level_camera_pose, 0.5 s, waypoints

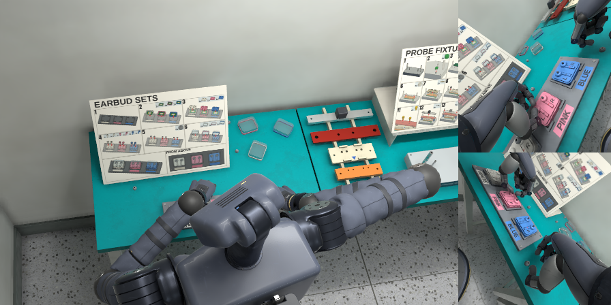R 265 1634 757, 0 100 0, -65 0 76, 13, tips 18 27 106, 17 66 108, 7 43 74, -10 40 66, -22 39 60. L 50 1629 776, 1 100 1, -33 1 -94, 0, tips 18 -37 106, 19 -57 108, 6 -43 74, -10 -40 66, -22 -39 59. Base. Camera 1659, 6 86 51, 100 -7 0
R566909439500600500435500576013t500500500i500500500m500500500r500500500l500500500 L512907444501600501467501406000t500500500i500500500m500500500r500500500l500500500 B500500500

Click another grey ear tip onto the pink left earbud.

R566909439500600500434500575013 L512906444501600501467501406007t500506501i499495500
